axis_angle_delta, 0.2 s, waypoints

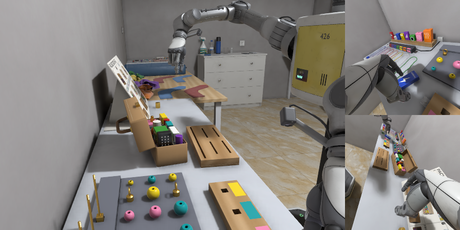R 504 -390 203, -1 0 -100, 50 87 0, 30, tips 13 19 134, 16 83 136, 7 47 80, -11 44 71. L 505 527 69, 25 -4 -97, -43 -90 -7, 33, tips 13 -17 134, 16 -85 136, 6 -47 80, -11 -43 72. Base. Camera 698 730 354, -13 -94 -31, -99 15 -3

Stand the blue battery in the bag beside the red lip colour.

right position: 0.0 0.0 0.0; gripper: 3.0; thumb: 0.0 0.0 0.0; index: 0.0 0.0 0.0; middle: 0.0 0.0 0.0; ring: 0.0 0.0 0.0
left position: -1.1 3.4 -0.9; rotation: -0.57 -0.18 0.80 7.1; gripper: 3.3; thumb: -0.1 0.0 0.0; index: 0.0 0.0 0.0; middle: 0.0 0.0 0.0; ring: 0.0 0.0 -0.1
base: 0.0 0.0 0.0
